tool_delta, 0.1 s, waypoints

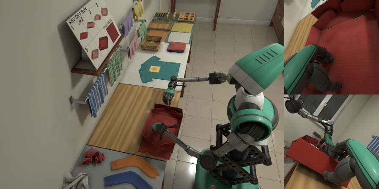R 145 1221 1188, -22 71 -66, -23 -70 -68, 43, tips 15 18 124, 21 76 125, 4 76 125, -12 77 122, -28 78 109. L 55 1286 951, -1 100 0, 19 0 -98, 61, tips 14 -6 124, 20 -81 125, 4 -83 125, -12 -85 122, -27 -84 111. Base. Camera 1303, -4 68 73, 100 6 0

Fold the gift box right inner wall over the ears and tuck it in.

R497499502502500500499t500500500i500500500m500500500r500500500l500500500 L502501516499501499485t502493500i501497501m500500500r500500500l500497499 B500500500
